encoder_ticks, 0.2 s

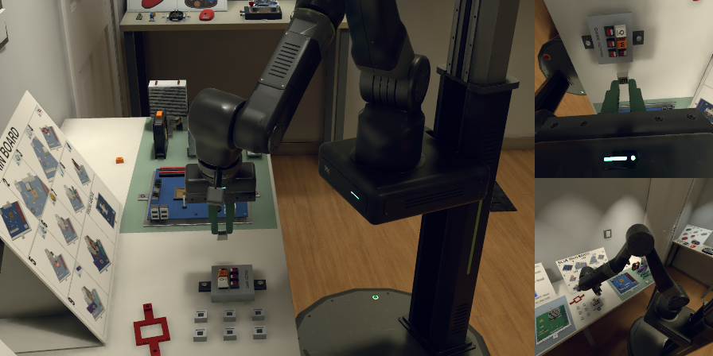R joints -35 45 82 -8 63 148, 522 206 102, -7 -21 -98, 95 -32 0, 14. Torso joints 434. Base. Camera 829 1122 705, -35 -81 -47, -92 39 0
1654,2565,2979,1951,2763,3731,14,434,0,0,2048

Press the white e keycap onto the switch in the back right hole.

1647,2604,2968,1956,2733,3742,11,434,0,0,2048
